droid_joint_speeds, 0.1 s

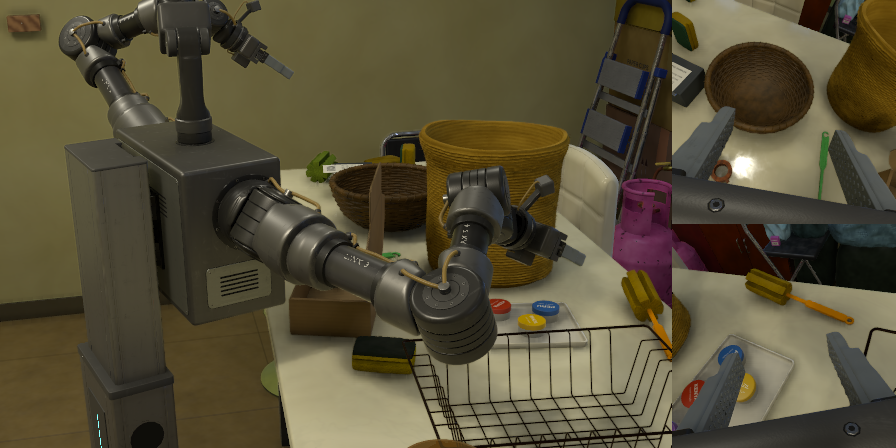R joints 55 79 -29 132 -67 -25 -57, 532 -419 220, 85 12 -51, 14 -99 0, 69. L joints 20 118 27 129 -61 18 -39, 423 404 419, 78 -17 -60, -21 -98 1, 78. Torso joints 720. Base. Camera -507 -1510 800, 46 82 -34, 87 -49 -2

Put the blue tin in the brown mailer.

[0.04, -0.07, -0.02, -0.03, -0.06, -0.02, 0.00, 0.38, -0.04, 0.00, -0.01, -0.04, 0.01, -0.01, -0.04, 0.29, 0.000, -0.278, -0.005, 0.45]
